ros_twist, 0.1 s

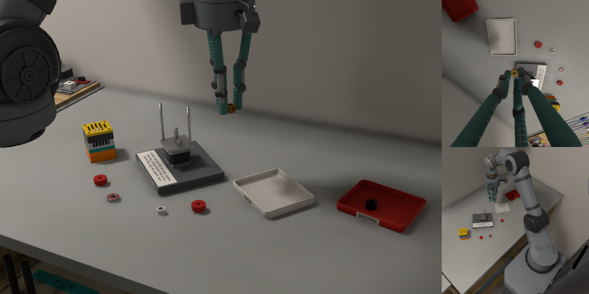R 579 -171 161, 0 -1 -100, -99 -10 0, 20. Base. Camera -217 -584 535, 78 42 -46, 46 -89 -3

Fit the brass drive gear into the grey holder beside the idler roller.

twist: {linear: {x: 0.014, y: 0.248, z: 0.049}, angular: {x: 0.00, y: 0.00, z: 0.00}}
gripper: {position: 0.011}
cmd_vel: {linear: {x: 0.000, y: 0.000}, angular: {z: 0.00}}
